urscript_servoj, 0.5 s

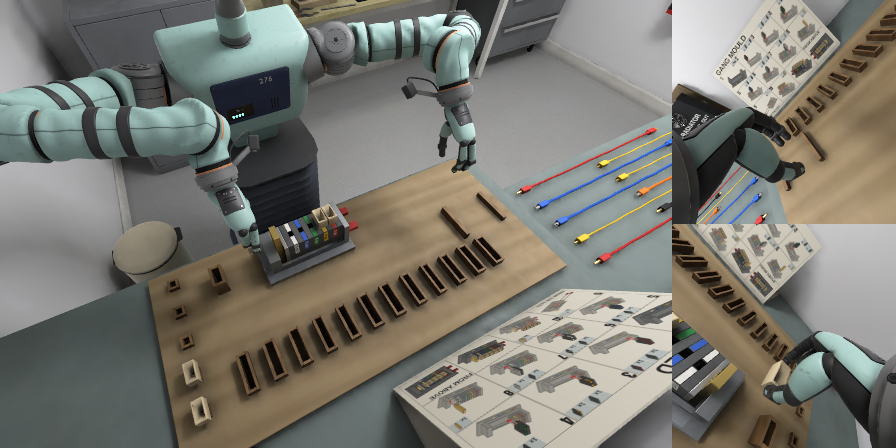R joints 117 70 -85 123 -133 90 -124, 507 -136 156, 0 0 -100, 100 0 0, 19, tips 13 17 104, 13 60 105, 6 37 53. L joints 66 88 -30 121 105 -97 81, 509 299 166, -1 0 -100, -100 0 1, 35, tips 12 -16 104, 18 -63 106, 4 -64 106. Torso joints 169. Camera 864 -145 646, -53 26 -81, 45 89 -1
servoj([2.0405, 1.2302, -1.4841, 2.1553, -2.3228, 1.5723, -2.1592]) # right
rq_move(195) # right
set_thumb([0.013, 0.017, 0.104]) # right
set_index([0.013, 0.060, 0.105]) # right
set_middle([0.006, 0.037, 0.053]) # right
servoj([1.1484, 1.5413, -0.5196, 2.1062, 1.8412, -1.6987, 1.4079]) # left
rq_move(143) # left
set_thumb([0.012, -0.016, 0.104]) # left
set_index([0.018, -0.063, 0.106]) # left
set_middle([0.004, -0.064, 0.106]) # left
set_torso([0.169])

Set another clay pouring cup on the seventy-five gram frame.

servoj([2.1278, 0.8824, -1.4814, 2.0717, -2.3677, 1.7120, -1.9649]) # right
rq_move(243) # right
set_thumb([0.014, 0.030, 0.101]) # right
set_index([0.014, 0.046, 0.102]) # right
set_middle([0.006, 0.037, 0.054]) # right
rq_move(142) # left
